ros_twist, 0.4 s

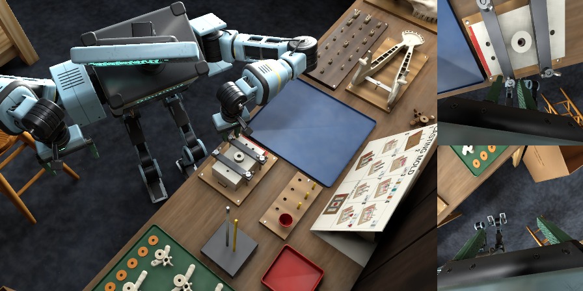R 380 -322 279, 0 0 -100, 0 -100 0, 110. L 406 154 107, 0 0 -100, -9 -100 0, 32. Base. Camera 1021 -187 1201, -47 22 -85, 45 89 -1

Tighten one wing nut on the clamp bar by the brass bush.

right_twist: {linear: {x: 0.000, y: 0.000, z: 0.000}, angular: {x: 0.00, y: 0.00, z: 0.00}}
right_gripper: {position: 0.110}
left_twist: {linear: {x: -0.001, y: 0.000, z: -0.002}, angular: {x: 0.00, y: 0.00, z: 0.01}}
left_gripper: {position: 0.000}
cmd_vel: {linear: {x: 0.000, y: 0.000}, angular: {z: 0.000}}
